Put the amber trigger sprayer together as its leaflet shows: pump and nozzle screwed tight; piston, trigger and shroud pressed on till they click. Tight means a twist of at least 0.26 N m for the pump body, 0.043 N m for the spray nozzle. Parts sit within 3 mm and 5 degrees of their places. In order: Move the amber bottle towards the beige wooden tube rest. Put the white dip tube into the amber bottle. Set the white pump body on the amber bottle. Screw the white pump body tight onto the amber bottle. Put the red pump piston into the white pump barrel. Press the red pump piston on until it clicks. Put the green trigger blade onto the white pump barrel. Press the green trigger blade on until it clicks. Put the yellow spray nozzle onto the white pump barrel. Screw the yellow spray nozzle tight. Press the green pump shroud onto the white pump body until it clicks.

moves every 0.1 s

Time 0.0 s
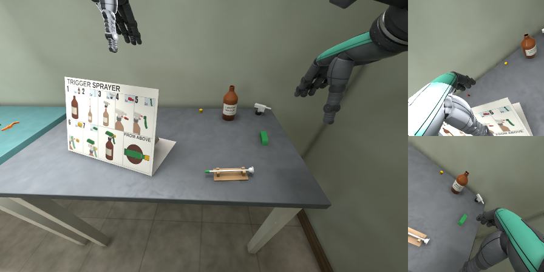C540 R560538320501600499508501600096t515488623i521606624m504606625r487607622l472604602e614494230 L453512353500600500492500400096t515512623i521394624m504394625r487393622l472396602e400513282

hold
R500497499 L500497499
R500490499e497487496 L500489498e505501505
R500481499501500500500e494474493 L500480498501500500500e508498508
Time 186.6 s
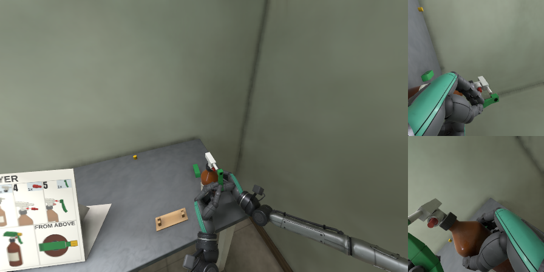C534 R507621344403509521521500598067t514508625i521590628m504589625r488589622l473588610e604582260 L512602323560445558568497427000t515460624i523449625m505445624r490457556l478458551e439611228

hold
R500500500500499500500t500537493i500491501m501481498r500493500
L500500500500499500500
hold
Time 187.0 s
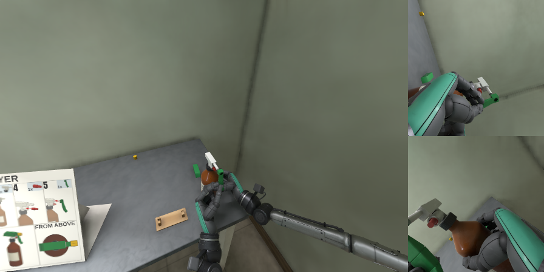C534 R508621344402509520520500598067t515508625i521590628m505589625r488589622l473588610e604581260 L512602323558444559570498429000t515460624i523449625m505445624r490457556l478458551e441612228

L500500500500500500500
hold
L499500502501502499500t494487494
L498501504502502499500
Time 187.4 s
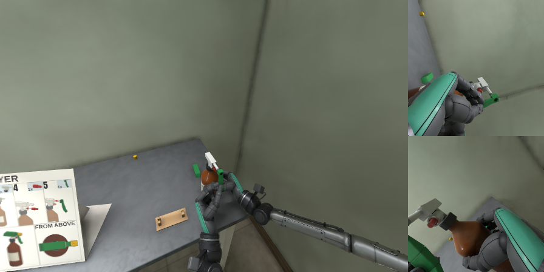C534 R508621344402509520520500598067t515508625i521590628m505589626r488589622l473588610e604581260 L512602324558444559570498429000t515460624i523449625m505445625r490457556l478458551e441612228

L498502505502502499500
Rt501537493 L499502504501502499500
hold
L499500501
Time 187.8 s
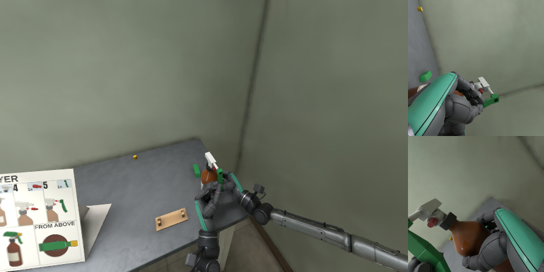C534 R508621344402509520520500598067t515508625i521591628m505589626r488589622l473588610e604581260 L512603325559442556568498427000t515460624i523450625m505445624r490457556l478458551e440612230

hold
hold
L500500500
L500500501499501500500
L500500501498501499500
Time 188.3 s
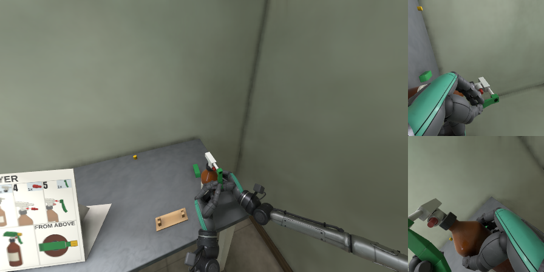C534 R508621344402509520520500598067t515508625i521591628m505589626r488589622l473588610e604581260 L512603325559442556568498426000t515460624i523450625m505445624r490457556l478458551e440612231

L499500502
L499499502499500499500
L499499502499500499500
hold
